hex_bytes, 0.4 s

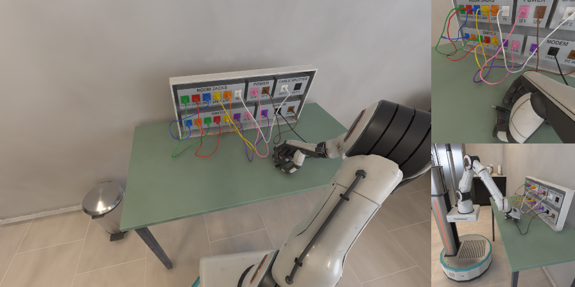R 293 662 525, -48 86 -17, -33 0 94, 12, tips 25 43 155, 25 91 156, 9 62 105, -14 57 94, -30 55 84. Base. Camera 660, 0 70 72, 100 0 0

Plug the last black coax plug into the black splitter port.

800800800800800800F807FF8417FF8027AA7FE800800800800800800800800800800800800
